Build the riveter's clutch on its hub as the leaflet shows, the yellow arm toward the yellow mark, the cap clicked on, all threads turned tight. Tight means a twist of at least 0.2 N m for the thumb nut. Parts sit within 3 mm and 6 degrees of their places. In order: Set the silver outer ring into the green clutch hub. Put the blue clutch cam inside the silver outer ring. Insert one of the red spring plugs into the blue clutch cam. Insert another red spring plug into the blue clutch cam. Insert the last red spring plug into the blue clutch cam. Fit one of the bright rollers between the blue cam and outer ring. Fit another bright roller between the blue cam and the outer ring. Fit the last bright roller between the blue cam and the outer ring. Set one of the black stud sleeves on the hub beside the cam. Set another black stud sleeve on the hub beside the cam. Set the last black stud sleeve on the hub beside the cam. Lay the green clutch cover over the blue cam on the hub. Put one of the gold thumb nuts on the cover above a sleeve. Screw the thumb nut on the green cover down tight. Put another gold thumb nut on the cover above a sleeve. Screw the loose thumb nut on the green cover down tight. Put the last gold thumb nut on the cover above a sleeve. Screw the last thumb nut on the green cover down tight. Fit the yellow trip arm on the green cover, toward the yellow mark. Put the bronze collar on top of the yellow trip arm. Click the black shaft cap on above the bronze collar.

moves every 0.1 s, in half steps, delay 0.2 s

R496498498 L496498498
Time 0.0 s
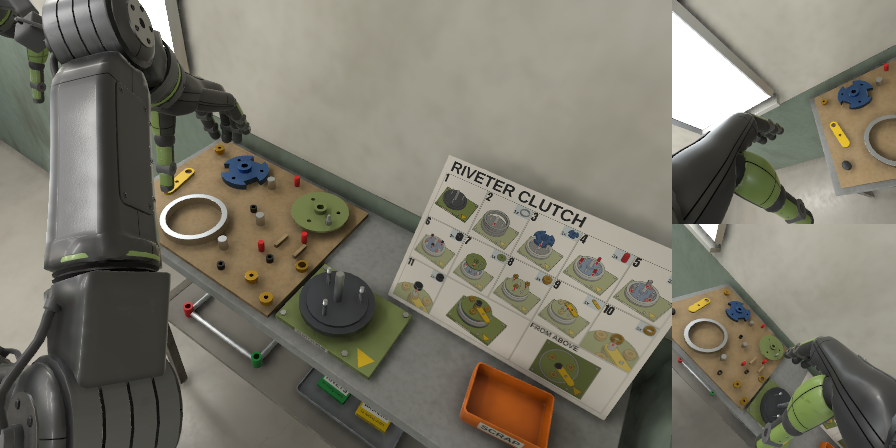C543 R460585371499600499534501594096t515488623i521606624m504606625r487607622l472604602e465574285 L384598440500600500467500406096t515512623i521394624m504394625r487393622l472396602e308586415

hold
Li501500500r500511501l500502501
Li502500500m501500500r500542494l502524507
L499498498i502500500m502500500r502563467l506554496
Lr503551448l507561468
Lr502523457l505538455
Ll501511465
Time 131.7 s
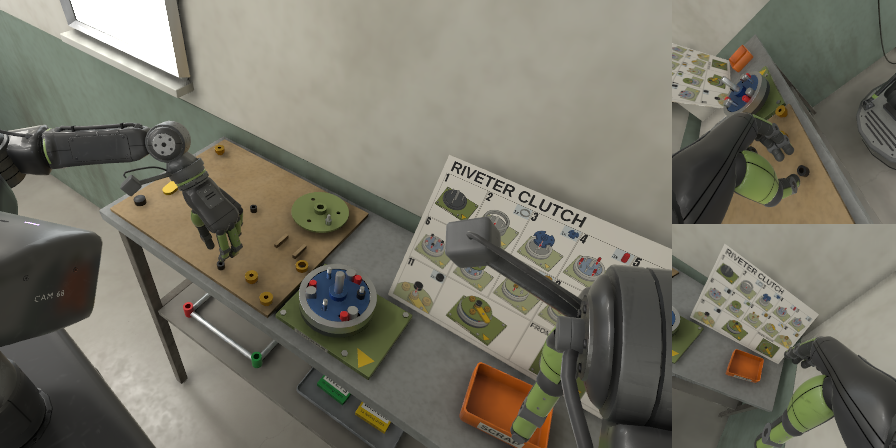C543 R553584301499600499567501575096t515488623i521606624m504606625r487607622l472604602e525574218 L452662402500600500418500557024t515473624i524433625m506433625r490460566l478461559e361619406

L498534500
L498534498
L500530498
L500520500
L500510500
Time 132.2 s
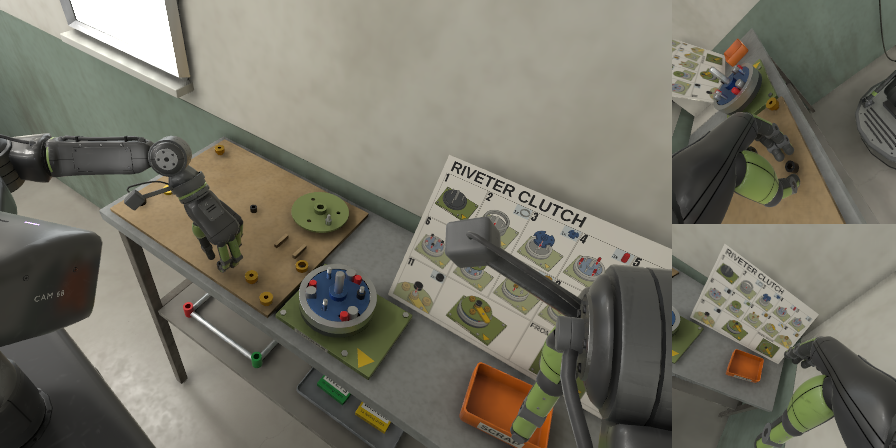C543 R553584301499600499567501575096t515488623i521606624m504606625r487607622l472604602e525574218 L451671402500600500417500556024t515473624i524433625m506433625r490460566l478461559e361621405

hold
hold
Lt500496500i500504500m500505500
L502498500
Lt500496500i500505500m500505500
Lt500496500i500505500m500505500
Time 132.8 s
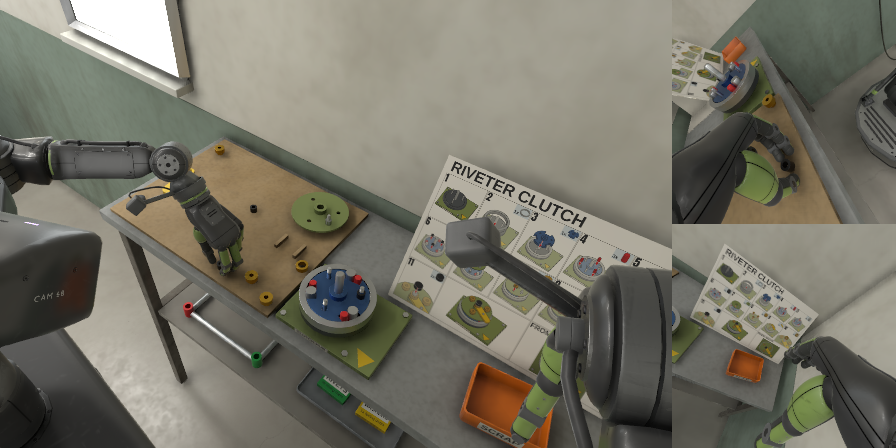C543 R553584301499600499567501575096t515488623i521606624m504606625r487607622l472604602e525574218 L452672402500600500417500556018t515470624i524436625m506437625r490460566l478461559e361621405

Lt500496500i500505500m500505500
Lt500496500i500505500m500505500
Lt499501500i500505500m500501500
Li500505500
Li499506500
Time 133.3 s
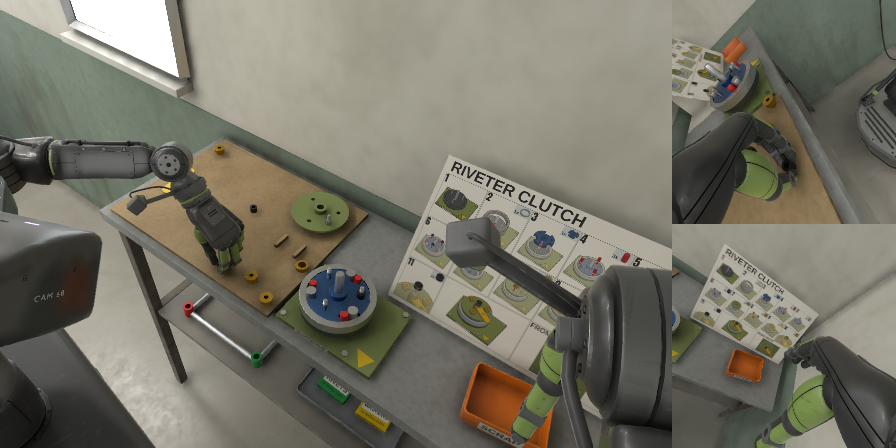C543 R553584300499600499567501575096t515488623i521606624m504606625r487607622l472604602e525574218 L452672402500600500417500556009t515467625i524443626m506442626r490460566l478461559e361621405

L500496500t500495499i499501499m500503499
L500484500500498500500t502489497i499502498m500505498r500499498l501500498
L504470499500496498500t502484496i499503498m500506497r500500497
L521464494500488498500t502488497l501500497
L545464489500478500500t501492498m500505498r500500497e525480511
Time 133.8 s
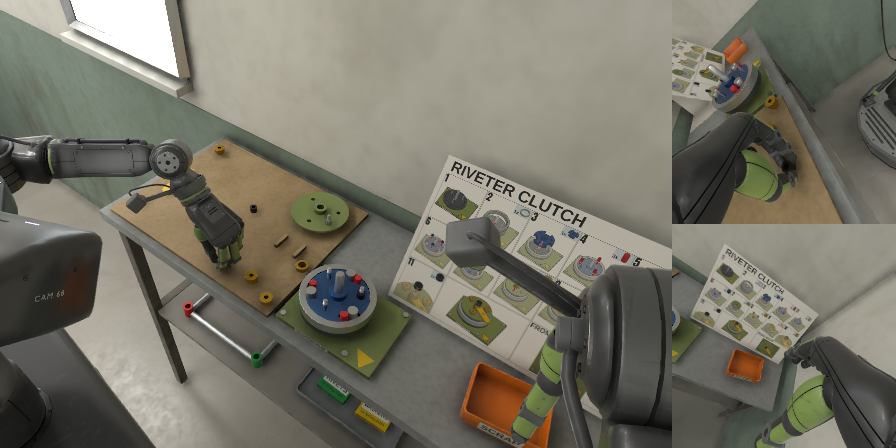C543 R553585301499600499567501575096t515488623i521606624m504606625r487607622l472604602e525574218 L452669402500600500416500555007t515466624i524445625m506443625r490460564l479461558e361621405

L566466484500472502500r500500497l501500498
L577468480500470500500t500492498r500500497l500500498
L581470479502468500500t500491497r500500497l500500498
L582470481502468500500t500490497m500506497l500500498
L582470481500468500500t500491497m500505498r500499497l500499498
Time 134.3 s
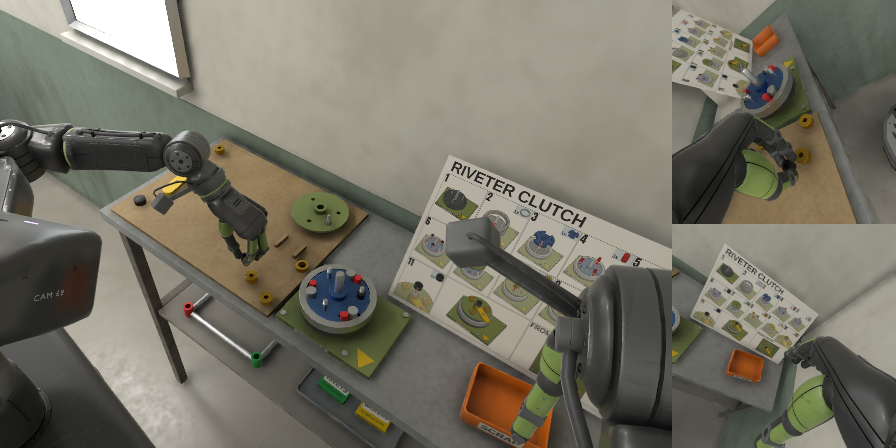C543 R553585301499600499567501575096t515488623i521606624m504606625r487607622l472604602e525574218 L470660398500600500405499531007t516466624i524445625m506443625r490460560l479461554e374615410

L581468479500468498500t500490497m499506497l500499498e577462508
L581468479502468498500t501488496i498506498
L581468479502468500500m499507497r500499499l500499499
L581470479500468500500l500499499
L576472480500470498500r500499499
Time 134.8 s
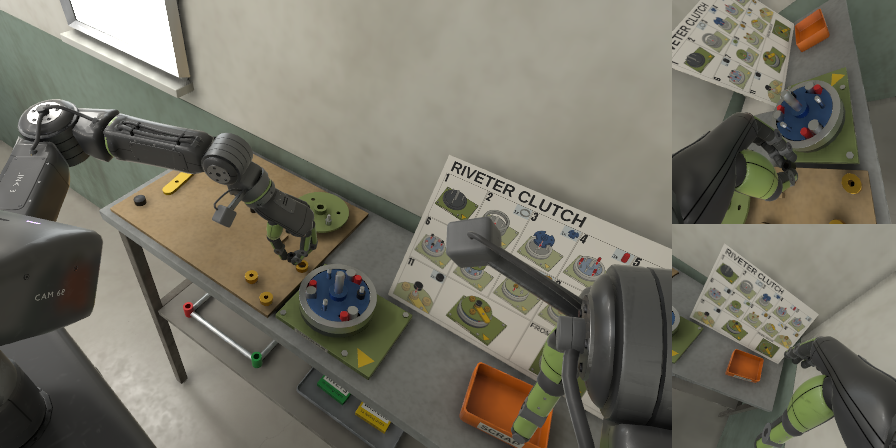C543 R553585301499600499567501575096t515488623i521606624m504606625r487607622l472604602e525574218 L493652393499600501400499502006t515465624i524445626m506443625r490459557l478459552e396606412

L554486487502476498500r500499499l500499499
L529502492502482498500e535484491
L509506496500490498500t500490497i499505498m500505498r499498499
L500504500500496500500t500492498
L496502501500498500500
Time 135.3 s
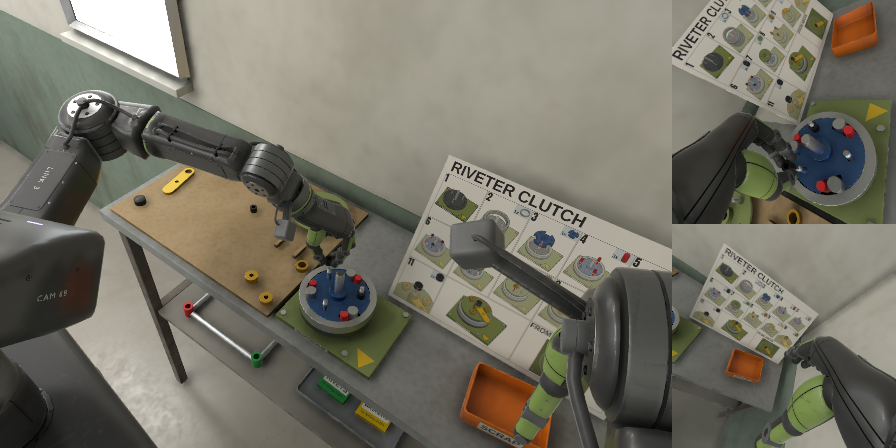C543 R553585300499600499567501575096t515488623i521606624m504606625r487607622l472604602e525574218 L506650389500600500402500481006t515465624i524445626m506443625r490457556l478458551e410600410

hold
Li499504499m500504498
hold
hold
hold
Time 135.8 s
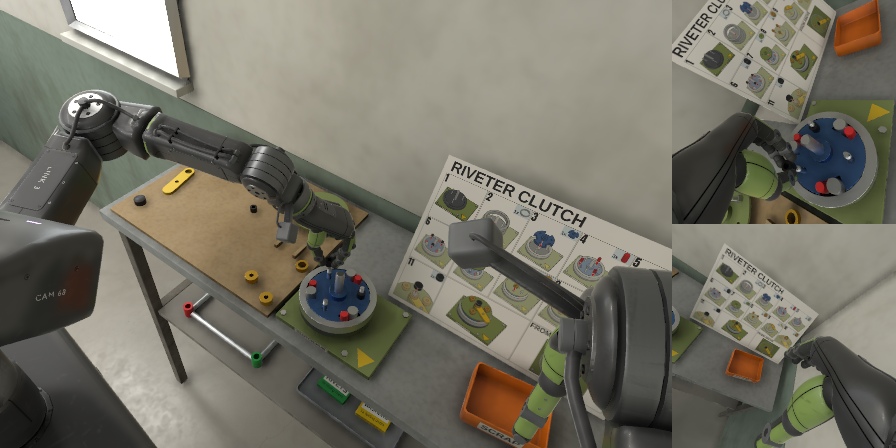C543 R553585300499600499567501575096t515488623i521606624m504606625r487607622l472604602e525574218 L506650389500600501402500481007t515466624i523445626m506443625r490457556l478458551e410601410

L496498499
L494498499
hold
hold
L498498500
hold
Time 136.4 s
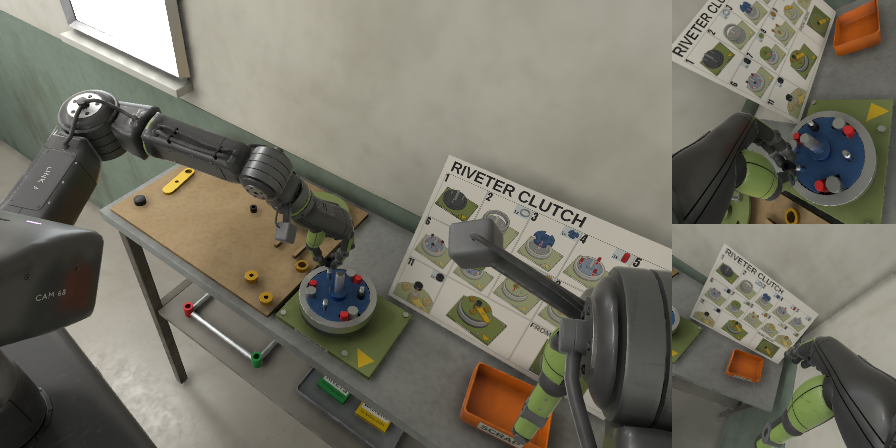C543 R553585300499600499567501575096t515488623i521606624m504606625r487607622l472604602e525574218 L506650389500600501402500481007t515466624i523445626m506443625r490457556l478458551e410601410

L500500500500500498500
L502502500499500496500
L502504500499500496500
L500506500
L498506498
L496508499
L496508501
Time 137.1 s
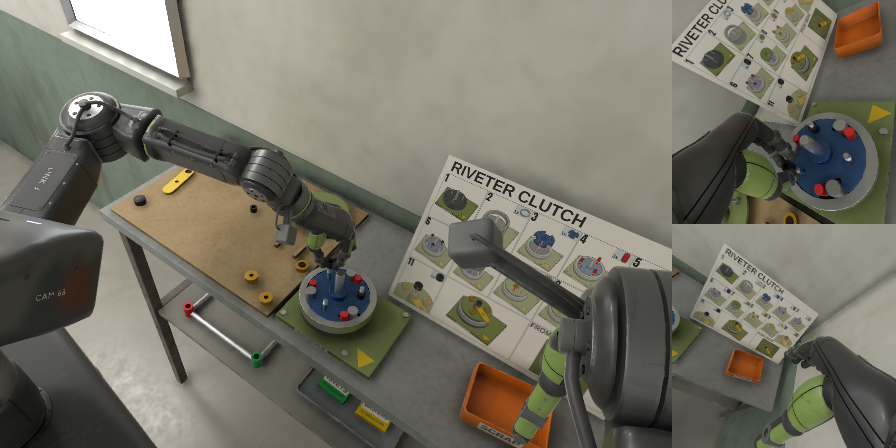C543 R553585300499600499567501575096t515488623i521606624m504606625r487607622l472604602e525574218 L507652389502600500402502481007t515466624i523445626m506443625r490457556l478458551e410602410

L498508500
L498508500t499492497
L498510500
L498508500
L498508500
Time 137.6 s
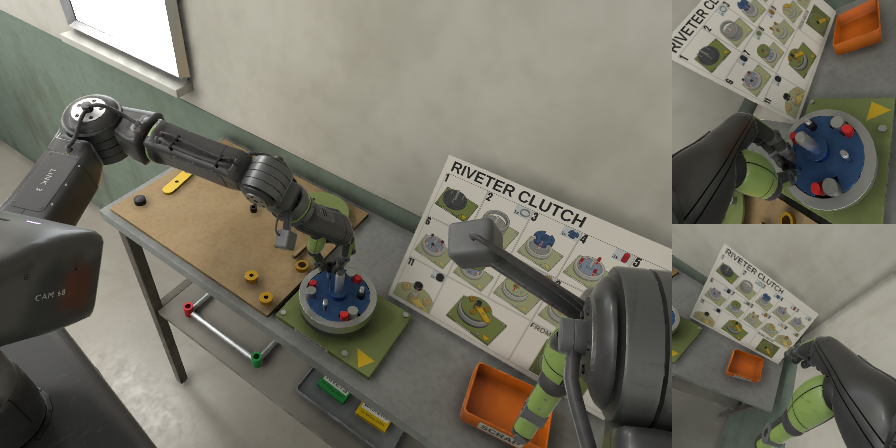C543 R553585300499600499567501575096t515488623i521606624m504606625r487607622l472604602e525574218 L507654389502600500402502481007t515466624i523445626m506443625r490457556l478458551e410603410

L496508501
L496508501
L498508500
L498510500
L498510500
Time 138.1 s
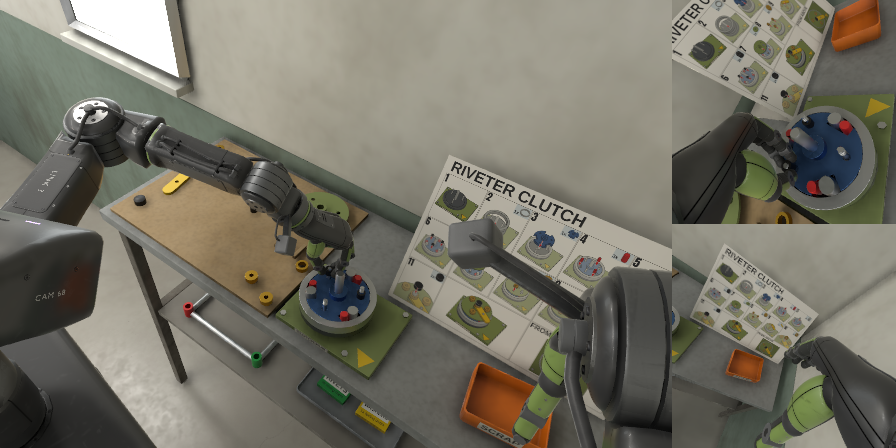C543 R553585300499600499567501575096t515488623i521606624m504606625r487607622l472604602e525574218 L507657389502600500402502481007t514466624i523445626m506443625r490457556l478458551e410605411

L498508500
L498504500
hold
hold
Lt500494499i500503499m500503499
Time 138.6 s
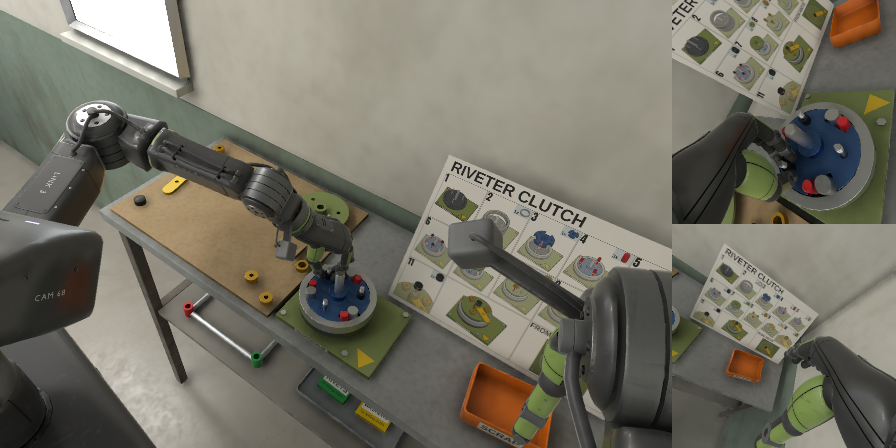C543 R553585300499600499567501575096t515488623i521606624m504606625r487607622l472604602e525574218 L507660389502600500402502481007t514466624i523445626m506443625r490457556l478458551e410606411

Lt500498500i500501500m500501500
Lt500501500i500499500m500499500
L496496501t500503500i500497500m500497500
L496482501t500505500i500495500m500495500
L496466501500502500500t500508500i500487500m500491500r500502504l501502503
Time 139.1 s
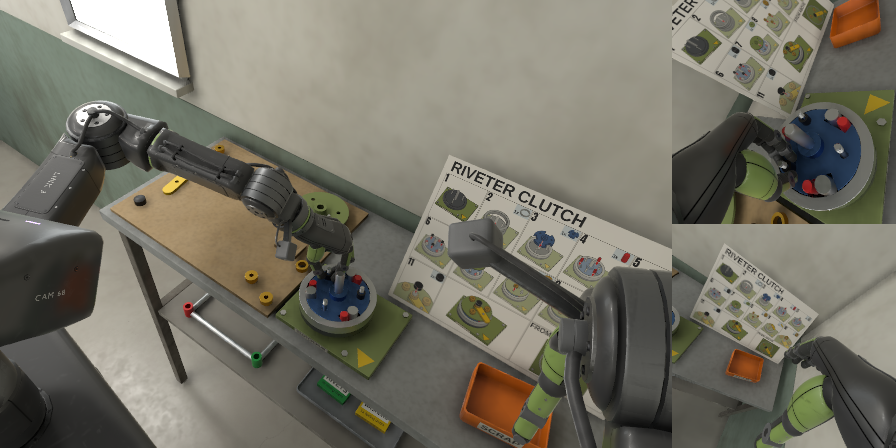C543 R553585300499600499567501575096t515488623i521606624m504606625r487607622l472604602e525574218 L507659389502600500402502480010t514468624i524444626m506442626r490457556l478458551e410606411

L486454513500508500500t501503500i500490500m500493500l501503505
L474454532500512500500i500495500r500502507l501502506
L455476556500512500500r500500504e444500506
L438504574500514500500m501500500r500500504l500500504e430518508
L433516581500514500500l500500502e426528507
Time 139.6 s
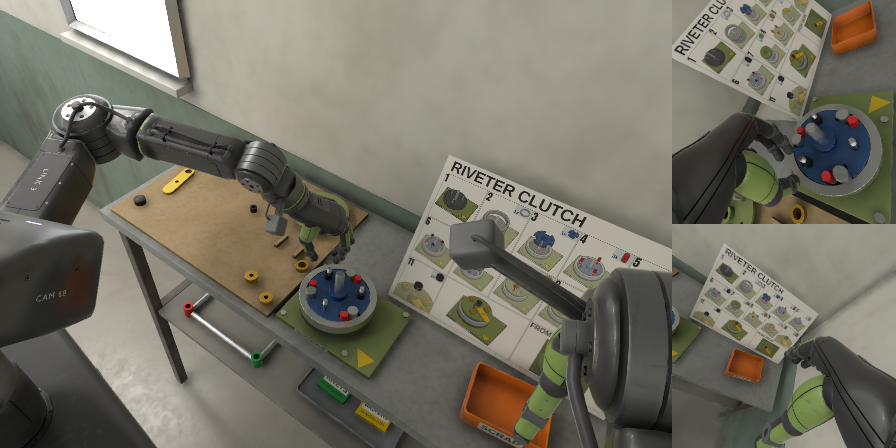C543 R553585300499600499567501575096t515488623i521606624m504606625r487607622l472604602e525574218 L500651398502600500401502489024t515473624i524433626m506433626r490459563l479461557e402604411

L434518583500514500500r500500502l500500502
L434520583500514502500
L434518583500514502500r500501501
L433518581500516502500
L433518581500518502500r500501501
